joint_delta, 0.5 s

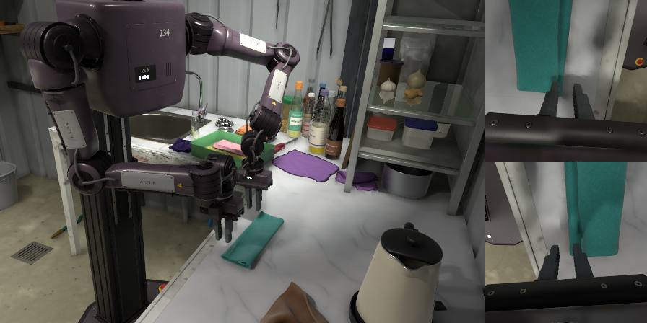R joints 4 -4 -28 91 -76 -94 5, 362 16 53, 9 2 -100, 98 16 9, 20. L joints 69 53 -111 115 -57 -32 65, 337 203 54, 9 1 -100, -98 -16 -9, 20. Torso joints 825. Camera 873 -668 676, -51 75 -42, 82 58 5

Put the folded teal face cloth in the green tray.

R510518500504489537414524 L509521486503537511369524
